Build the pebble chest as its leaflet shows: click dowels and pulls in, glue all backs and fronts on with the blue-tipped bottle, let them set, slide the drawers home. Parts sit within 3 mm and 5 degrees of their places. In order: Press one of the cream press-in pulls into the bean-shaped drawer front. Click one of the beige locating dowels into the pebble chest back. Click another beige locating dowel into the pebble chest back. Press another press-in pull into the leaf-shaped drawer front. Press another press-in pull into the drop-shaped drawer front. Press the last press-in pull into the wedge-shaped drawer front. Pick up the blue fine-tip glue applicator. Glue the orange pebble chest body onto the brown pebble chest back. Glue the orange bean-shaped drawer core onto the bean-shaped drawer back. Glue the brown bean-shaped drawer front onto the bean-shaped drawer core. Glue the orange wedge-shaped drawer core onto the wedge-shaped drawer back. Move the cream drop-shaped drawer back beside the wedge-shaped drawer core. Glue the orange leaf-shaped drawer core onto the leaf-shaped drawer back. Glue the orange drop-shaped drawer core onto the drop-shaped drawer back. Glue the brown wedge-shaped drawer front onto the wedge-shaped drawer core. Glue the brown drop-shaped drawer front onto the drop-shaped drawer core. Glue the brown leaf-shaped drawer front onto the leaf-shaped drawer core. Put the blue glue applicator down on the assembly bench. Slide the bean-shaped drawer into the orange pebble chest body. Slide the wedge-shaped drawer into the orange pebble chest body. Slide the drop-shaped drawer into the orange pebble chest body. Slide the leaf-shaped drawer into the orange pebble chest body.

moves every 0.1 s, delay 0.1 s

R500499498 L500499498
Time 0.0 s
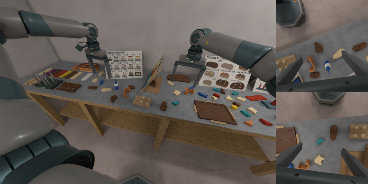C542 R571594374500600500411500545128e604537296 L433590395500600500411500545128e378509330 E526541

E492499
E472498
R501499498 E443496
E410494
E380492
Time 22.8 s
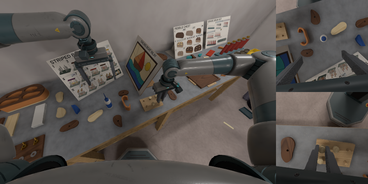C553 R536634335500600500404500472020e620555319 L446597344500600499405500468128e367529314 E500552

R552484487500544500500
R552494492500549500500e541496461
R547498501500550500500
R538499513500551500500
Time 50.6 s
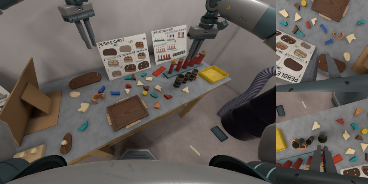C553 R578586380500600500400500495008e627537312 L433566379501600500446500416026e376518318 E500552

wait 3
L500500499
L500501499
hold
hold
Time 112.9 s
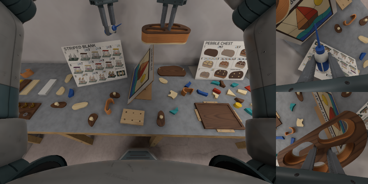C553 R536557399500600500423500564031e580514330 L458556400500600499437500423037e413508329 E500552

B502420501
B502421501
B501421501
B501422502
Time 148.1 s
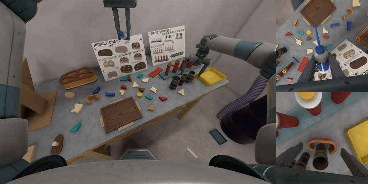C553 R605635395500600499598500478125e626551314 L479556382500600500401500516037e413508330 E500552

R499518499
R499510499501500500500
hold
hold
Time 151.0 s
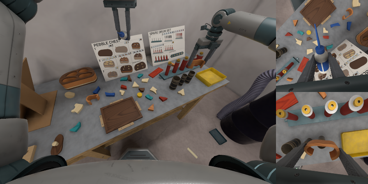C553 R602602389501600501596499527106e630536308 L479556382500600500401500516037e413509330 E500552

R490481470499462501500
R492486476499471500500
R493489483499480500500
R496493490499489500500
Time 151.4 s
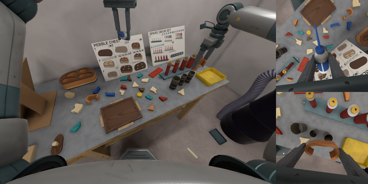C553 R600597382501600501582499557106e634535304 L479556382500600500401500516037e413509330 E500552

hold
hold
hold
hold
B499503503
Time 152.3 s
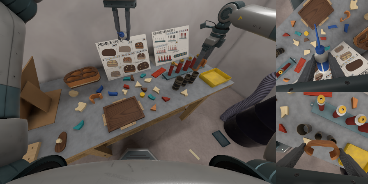C553 R598597380499600500578501562106e632534302 L478556382499600500401499516037e410508330 E500552

B486549568
R498498497 B485552573
B485552573
B485548570
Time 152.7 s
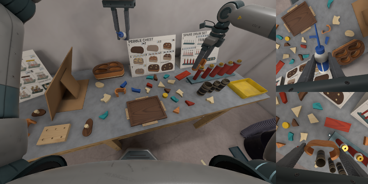C553 R599596380501600499578500563106e635534302 L478557381501600500401501516037e412509330 E500552

B487543561
B490535550
R502500499501500501500 B494525535
B497512519
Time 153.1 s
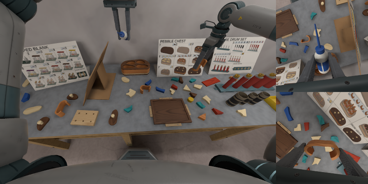C553 R600596380501600500578499562106e636535302 L479556382501600500401501516037e414508330 E500552

B499506505
B500508500
B501518498
B501527499
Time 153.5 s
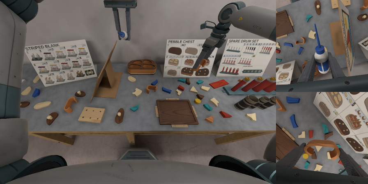C553 R599597380500600500578500562106e634535302 L479556382500600500401500516037e412509331 E500552

B501537499
R492495499 B502545500
B502552499
B502557498
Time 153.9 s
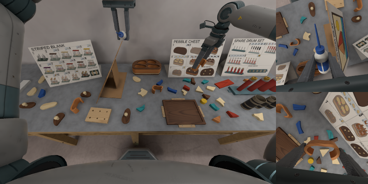C553 R598596380500600500578500563106e634534303 L478556382500600500401500516037e411509330 E500552

B502562498
B503567498
B503570499
B502573499
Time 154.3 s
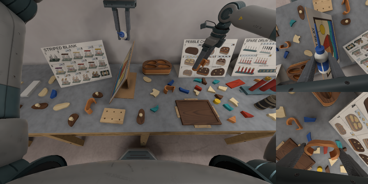C553 R599597380500600500578500562106e634535302 L478556382500600500401500516037e412509330 E500552

B502574499
B502574499
B503572499
B503570499
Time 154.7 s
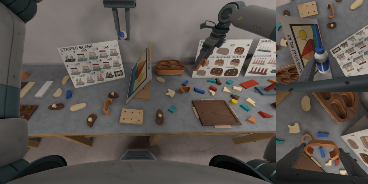C553 R599596380500600500578500563106e635535302 L479556382500600500401500516037e413509330 E500552

B503567498
B502562499
B502556499
B501550499
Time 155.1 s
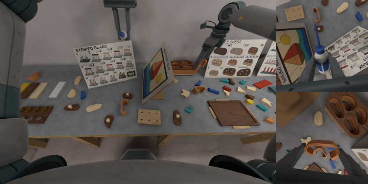C553 R599596380500600500578500562106e635535302 L479557382500600500401500516037e413509330 E500552

B501543499
B501535499
B501526500
B501517500
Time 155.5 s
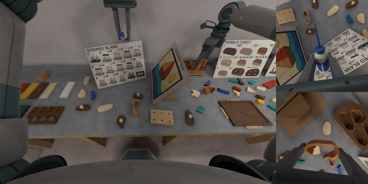C553 R599596380500600500578500562106e635535302 L479556382501600500401501516037e413509331 E500552

B500508500
hold
hold
hold
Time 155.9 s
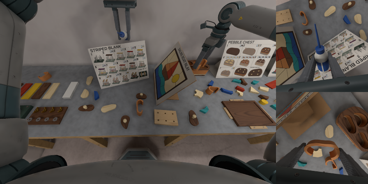C553 R599596380500600500578500562106e636535302 L479557382500600500401500516037e413509330 E500552

hold
hold
hold
hold
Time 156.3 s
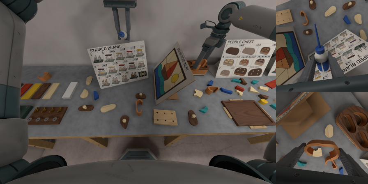C553 R599596380500600500578500562106e635535302 L479556382500600500401500516037e413509330 E500552

hold
R499487498 L495499499500493500500
R499474499 L489499501500484500500
R498453499 L480499503500471500500
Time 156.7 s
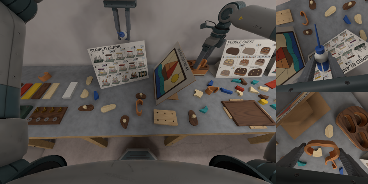C553 R599595380500600500578500562106e635534302 L478556382500600500401500513037e412508330 E500552

R495438498500499500500 L474498504500462500500
R484430494500494500500 L470498505500454500500
R470431490500487499500 L469499505500451500500
R452444485500478499500e478471512 L468499506501449500500e485495493
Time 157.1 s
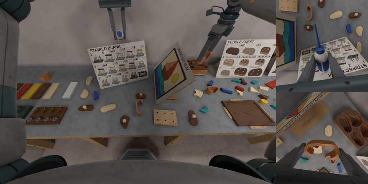C553 R597577379499600500576500565106e631526303 L471556384500600500404500472037e407508328 E500552

R437460480500471499500e476476514 L468499506501449500500e486494492
R426476477500467500500e475483517 L467499506501449500500e487494492
R422489475499464500500e474489519 L468499506500449500500e488495493
R421501475499464501500 L468498506500448500500
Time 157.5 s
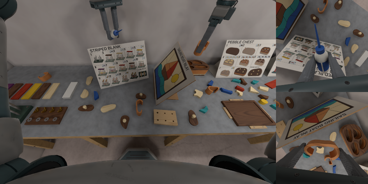C553 R581565375501600501557499582106e627520306 L462557386500600500428500430037e403506326 E500552

R422512475499464501500 L468498506500448500500
R427528477499467501500 L468499506500448500500
R434541479499470501500 L468499506501449500500
R445554482500475501500 L468499506501449500500
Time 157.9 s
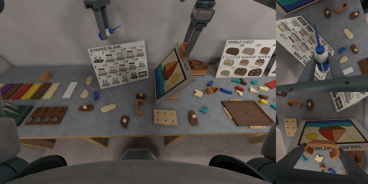C553 R557567368501600500521499598106e619519313 L453557388500600500477500403037e399504324 E500552

R454561484500479501500e483527521 L469499506501448500500e492496494
R465559487500484501500 L470498506500448500500e495496495
R473551490500487501500 L469498506500448500500e495496495
R481538493500491501500 L469498506500449500500e496497496
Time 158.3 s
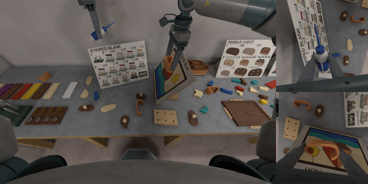C553 R541585363501600500496500600106e613526319 L443557391500600500534500406037e395503321 E500552

R486526494500494501500 L469499506500449501500
R492514496 L469499506500449501500
R496506497 L469498506501448501500
L469498506501448500500
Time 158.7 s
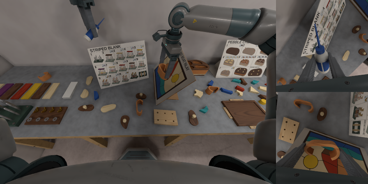C553 R536595362500600500488500599106e611531322 L433556394500600500579500438037e393501319 E500552

L469498506501448500500
L469499506500448500500
L469499506500449500500e501499500
L470499506500449501500
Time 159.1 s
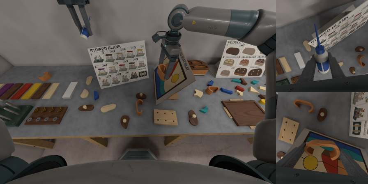C553 R535596362500600500487500599106e611531322 L422556397500600500600500498037e390501318 E500552

L470498506500449501500
L470498505500448501500
L469498505501448500500
L469499506501448500500
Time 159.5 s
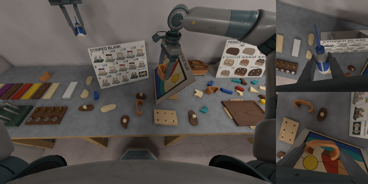C553 R535596362500600500487500599106e611531322 L414556399500600499589500546037e390500317 E500552

L469499506501449500500
L469499506500449501500e503511509
L470500505500449501500e503512510
L470502506500448501500e505513511
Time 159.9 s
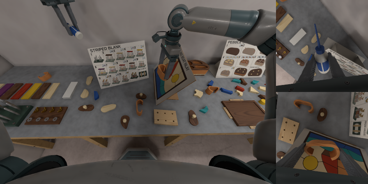C553 R535596362500600500487500599106e611531322 L403556402500600500544500590037e389502318 E500552

L469506506500448500500e504515511
L469512505500448500500e501519511
L470520505500449500500
L471536505500451500500
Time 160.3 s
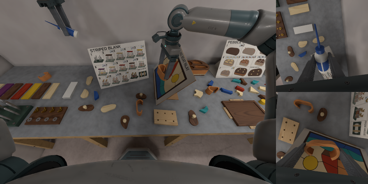C553 R535596362500600500487500599106e611531322 L394558404500600500495500600037e389505319 E500552

L473552505500455500500e485533507
L480568503500466501500e479537505
L487578501501478501500e476539504
L494584499501489500500e479538503
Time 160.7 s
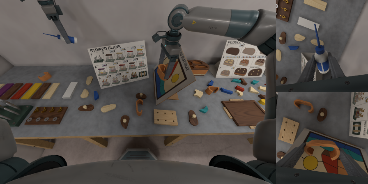C553 R535596362500600500487500599106e611531322 L385572406500600499448501585037e384514321 E500552

L498585498e483541506
L501585498e486547507
L502582498
L501574498
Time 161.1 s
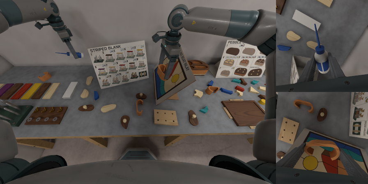C553 R535596362500600500487500599106e611531322 L384603406500600500440500580037e376529321 E500552

L501562498
L501546498
L501531498
L501517498
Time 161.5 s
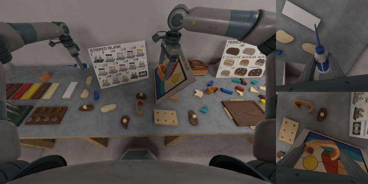C553 R535596362500600500487500599106e612531322 L384622406500600500440500580037e374537322 E500552

hold
hold
hold
hold
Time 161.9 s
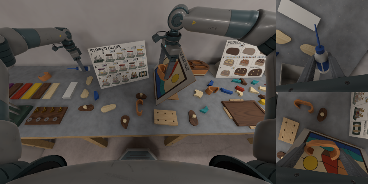C553 R535596362500600500487500599106e611531322 L384626406500600500440500580037e374540323 E500552

hold
L501498499
R502500499 L502498499
R503500499
L502498499
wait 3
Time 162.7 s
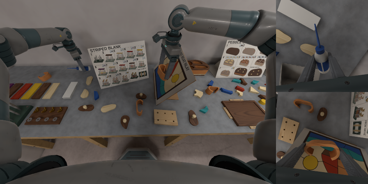C553 R536596362500600500487500599106e612532322 L384626406500600500440500580037e374540323 E500552

L507499503504500495500
L514500508509500488500
L524502515516500478500
L532502521522500470500
